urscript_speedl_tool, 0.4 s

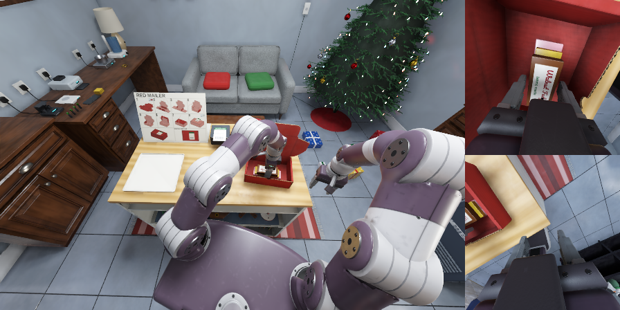R 379 616 305, 0 100 0, 91 0 -41, 60. L 187 703 454, 0 100 1, -18 1 -98, 65. Base. Head 21 52. Camera 1544, 0 78 62, 100 0 0

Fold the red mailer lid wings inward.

speedl(in_tool([0.000, 0.000, 0.000, 0.00, 0.00, 0.00]), a=5) # right
rq_move(93) # right
speedl(in_tool([-0.018, 0.005, -0.122, 0.00, 0.00, 0.00]), a=5) # left
rq_move(78) # left
set_base([0.000, 0.000, 0.000])
set_head([0.00, 0.00])
